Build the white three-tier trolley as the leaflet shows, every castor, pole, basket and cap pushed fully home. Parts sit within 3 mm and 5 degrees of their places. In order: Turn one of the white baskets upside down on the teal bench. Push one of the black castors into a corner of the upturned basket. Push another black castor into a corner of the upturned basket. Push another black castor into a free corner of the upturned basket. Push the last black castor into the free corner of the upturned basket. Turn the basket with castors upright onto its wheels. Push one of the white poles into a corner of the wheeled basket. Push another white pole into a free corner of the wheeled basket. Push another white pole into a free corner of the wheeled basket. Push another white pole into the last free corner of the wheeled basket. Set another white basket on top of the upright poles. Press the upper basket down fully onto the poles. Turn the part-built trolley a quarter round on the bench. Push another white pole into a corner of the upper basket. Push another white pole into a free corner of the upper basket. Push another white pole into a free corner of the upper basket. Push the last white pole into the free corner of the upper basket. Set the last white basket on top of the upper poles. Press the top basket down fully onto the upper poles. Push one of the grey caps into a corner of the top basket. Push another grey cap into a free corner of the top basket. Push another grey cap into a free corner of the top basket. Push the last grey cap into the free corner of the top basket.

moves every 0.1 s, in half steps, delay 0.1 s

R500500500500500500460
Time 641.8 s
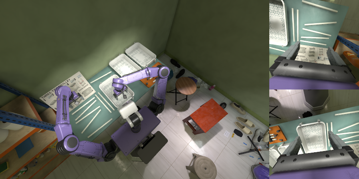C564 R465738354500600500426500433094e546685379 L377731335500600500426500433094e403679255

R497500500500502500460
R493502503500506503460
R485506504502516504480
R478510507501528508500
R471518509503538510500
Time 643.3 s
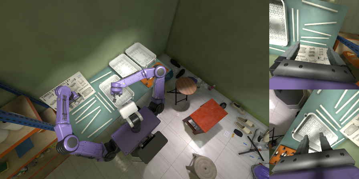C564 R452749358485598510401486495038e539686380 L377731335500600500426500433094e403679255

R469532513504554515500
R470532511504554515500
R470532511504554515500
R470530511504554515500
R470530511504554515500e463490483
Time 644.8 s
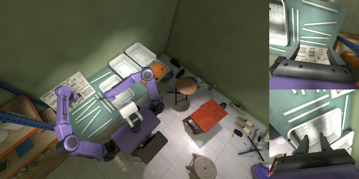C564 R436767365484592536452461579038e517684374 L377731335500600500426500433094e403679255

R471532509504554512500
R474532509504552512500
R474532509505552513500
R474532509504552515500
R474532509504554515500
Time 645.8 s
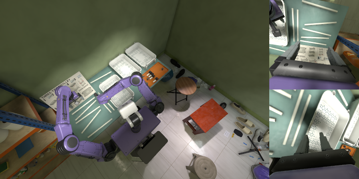C564 R426779368499589546520455587038e498691367 L376731335500600500426500433094e403679255

R476534510502554514500e455530481
R477536508502552514500
R480536508502552514500
R483536507502550514500
R487532508504544512500
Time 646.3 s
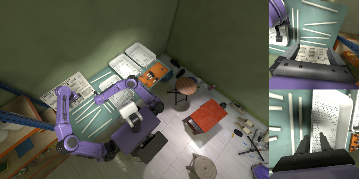C564 R421786370508588546552457574038e489697364 L376731335500600500426500433094e403679255

R490526508503536510500
R494518505503524507500
hold
hold
hold
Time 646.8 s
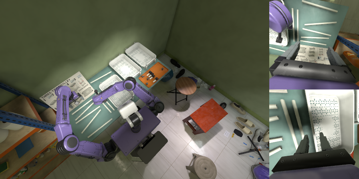C564 R419790371512588546568459561038e485702363 L376731335500600500426500433094e403679255

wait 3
R501508506
R502518511
R503534520
R505548528
R507556532
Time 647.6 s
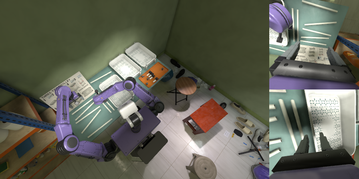C564 R420793373512588546568459561038e485703364 L376731335500600500426500433094e403679255

R508558530
R508552527
R507544522
R504532515
R504524512
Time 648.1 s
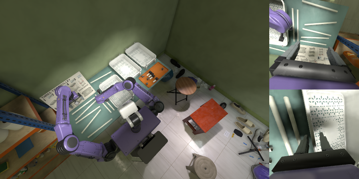C564 R421803378512588546568459561038e484709367 L376731335500600500426500433094e403679255

hold
hold
R500504503
hold
R500500500500500500462
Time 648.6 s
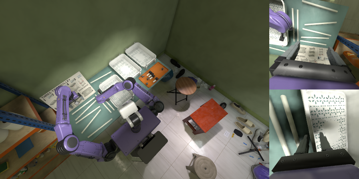C564 R421805379512588546568459561038e484711368 L376731335500600500426500433094e403679255

hold
hold
hold
hold
hold
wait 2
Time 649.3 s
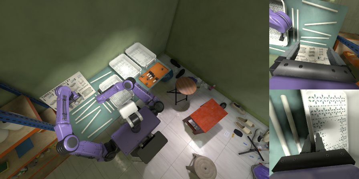C564 R421805379512588545568460561015e484711368 L376731335500600500426500433094e403679255

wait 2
R501492498
R501486498500500500500
R501470498
R502454501
R502434501
R500416500
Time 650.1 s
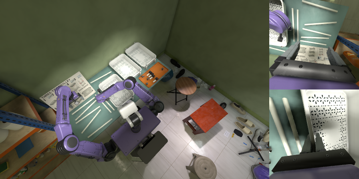C564 R421801379511589545568460561015e485709368 L376731335500600500426500433094e403679255

R501406498
R500404500503498500500 L501496498500500500460
R499410504510494500500 L501488498500500500460
R498420510517488500500 L498478499500500500460
R495434518529482501500 L496464499500500500484
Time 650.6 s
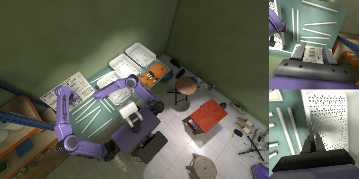C564 R421785379510588546568460562015e489700367 L376730335500600500426500433049e403679255

R493446524536476501500 L492450497
R491454530542472500500 L490442498
R489458534543470498500e501466457 L490436498
R489460536544468497500e500468458 L488436496
R488462538544468497500e500472458 L485434497
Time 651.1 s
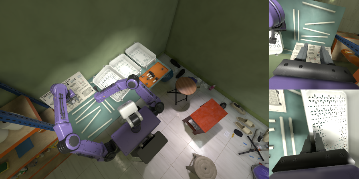C564 R419775384500575566558446561015e491693362 L375721334500600500426500433042e405678257

R488464538543466494500e499476463 L483436496
R488464538542466493500 L483436496500502503500
R488464538541468490500 L483436496502506504500
R489464536542468488500 L483434496503512507500
R489466536544468487500 L482432497505520511500
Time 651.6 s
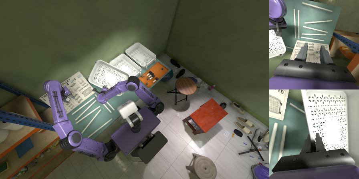C564 R417768392486555582542428555015e491688355 L372709334499600500425500434042e407677261

R489464536542468486500e499490477 L484432498505526513500
R489466536542468483500e500494490 L483432500508532516500
R491466537542470483500e501496496 L484432501510534517500
R491466537543470481500e502500504 L486432502513534516500
R492468536543472481500e502500504 L489432502515534518500
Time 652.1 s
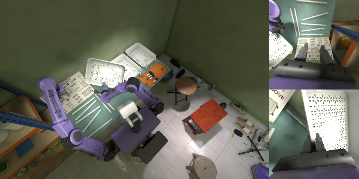C564 R415762399471533590524412540015e491686352 L368696334491599506414496449042e409677263

R492468536542472478500e502500504 L492432501516536516500
R493468534542474478500e503500510 L498430503517536514500
R495468535541474477500e504498505 L503430507518536513500
R495468535541474477500e508500510 L510430507517534510500
R497468535541476477500e508500510 L517434510517534510500
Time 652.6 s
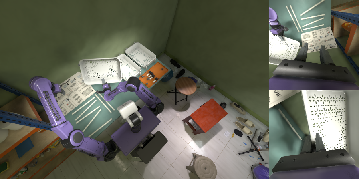C564 R413756406458514590505402518015e492686353 L367683335485597519405492469042e410676262

R499468533543476477500e505500506 L528436512519536508500
R501468533543476477500e504498505 L538444515520536507500
R503470531542478478500e506500512 L546452515521534505500
R501476523530484485500e508500513 L537466509515526503500
R502486514
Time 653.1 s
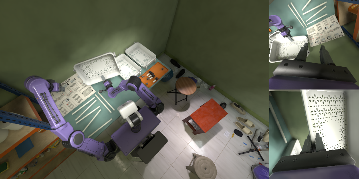C564 R413751412444498583488401490015e493686354 L373673337486593534401489490042e411675262

hold
hold
hold
R501498498502500501500
R501498498
hold
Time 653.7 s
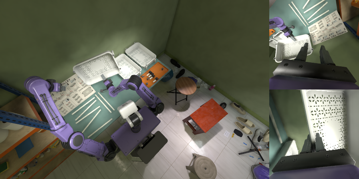C564 R413750413442495582486402485015e494686356 L375671338488592537401489494042e411675260

R500498500503498500500 L504498501502502501500
R503490507515494493500 L521494505507510500500
R507482515526486487500 L541490512513520499500
R516474519537482482500e502492490 L562490517517530497500
R523472516541480480500e510492502 L571492518520534497500
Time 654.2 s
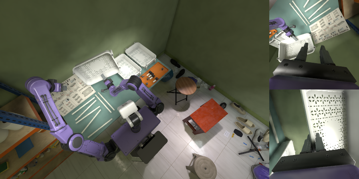C564 R413749414439491579483404477015e494686355 L378670339490591541401489499042e411674258

R530474506543480481500e510492500 L575498519521538495500e476508454
R533480499544478482500e510492502 L577502520520538492500e472512456
R535486488544478482500e506494502 L578508518520540492500
R535490481544476482500e509496509 L576510517520540489500
R536494474544476482500e507498507 L577514515518540488500
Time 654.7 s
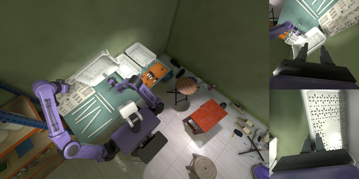C564 R418745415428481566477416451015e496684355 L391670342503585552402491519042e408675250

R534498470545474485500e508500513 L579516517518542485500
R533500464545474485500e505504513 L580518515516542484500
R531502463544472487500e509504519 L578520514515544482500
R530504460544470487500e508504520 L577522513514544480500
R530504460542468488500e501508513 L577524513512544479500
